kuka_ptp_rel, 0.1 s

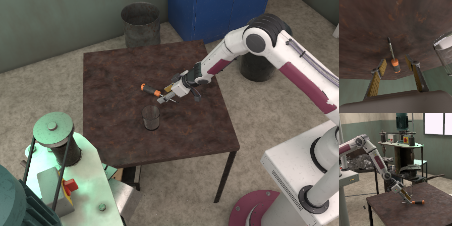R joints -25 61 92 -41 -13 -151, 653 340 33, 48 39 -79, -62 78 0, 64. Camera -163 711 1107, 53 -26 -81, -44 -90 -1

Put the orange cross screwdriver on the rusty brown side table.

PTP_REL {A1 0.12, A2 -2.54, A3 1.81, A4 -2.81, A5 0.47, A6 2.76}
